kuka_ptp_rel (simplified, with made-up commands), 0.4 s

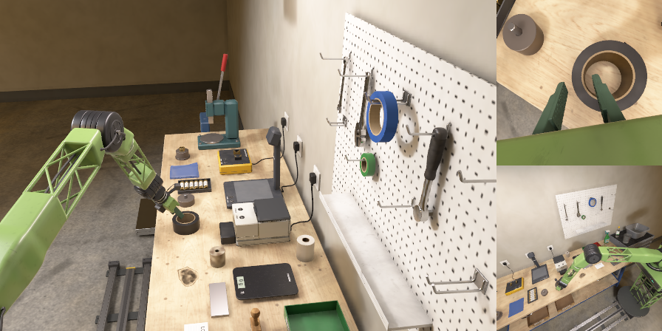R joints 0 71 75 -69 17 -85, 1135 -71 48, 45 -28 -85, -52 -86 0, 44. Torso joints 940. Base. Camera -446 -690 1137, 87 17 -46, 18 -98 -2

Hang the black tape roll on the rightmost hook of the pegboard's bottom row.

PTP_REL {A1 0.33, A2 1.55, A3 -2.13, A4 1.76, A5 0.03, A6 -2.12}
